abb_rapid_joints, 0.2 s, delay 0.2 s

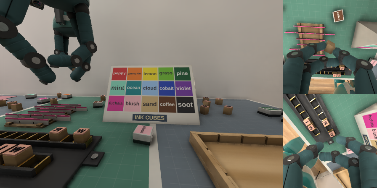R joints 151 24 -87 101 118 -76 131, 326 132 129, 3 0 -100, 89 -45 3, 7, tips 0 -21 145, 12 20 147, -12 -13 126. L joints 128 81 -79 109 -71 94 -33, 484 233 147, 0 0 -100, 1 -100 0, 0, tips 0 14 145, 12 -15 147, -12 12 127. Torso joints 349. Base. Camera 184 7 125, 98 9 -19, 9 -100 0
T_ROB_R: MoveAbsJ [151.1,24.1,-87.1,100.6,117.9,-76.2,130.6], vmax, fine, tool0;
T_ROB_R: g_MoveTo 7.3;
T_ROB_R: Set_thumb [0.0,-20.9,145.2];
T_ROB_R: Set_index [11.5,19.9,146.7];
T_ROB_R: Set_middle [-11.5,-12.8,126.0];
T_ROB_L: MoveAbsJ [127.6,81.2,-78.8,108.6,-70.8,94.4,-33.0], vmax, fine, tool0;
T_ROB_L: g_MoveTo 0.0;
T_ROB_L: Set_thumb [0.0,13.9,145.4];
T_ROB_L: Set_index [11.5,-14.6,146.6];
T_ROB_L: Set_middle [-11.5,11.5,127.2];
Set_torso [348.7];
Set_base [0.0,0.0,0.0];

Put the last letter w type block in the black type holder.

T_ROB_R: MoveAbsJ [151.1,24.1,-87.1,100.7,117.9,-76.2,130.6], vmax, fine, tool0;
T_ROB_R: g_MoveTo 7.2;
T_ROB_R: Set_thumb [0.0,-21.0,145.0];
T_ROB_R: Set_index [11.5,19.8,146.8];
T_ROB_R: Set_middle [-11.5,-13.2,126.7];
T_ROB_L: g_MoveTo 0.5;
T_ROB_L: Set_thumb [0.0,3.7,141.2];
T_ROB_L: Set_index [11.5,-6.6,143.8];
T_ROB_L: Set_middle [-11.5,13.1,125.9];
Set_base [-8.5,52.6,-0.1];
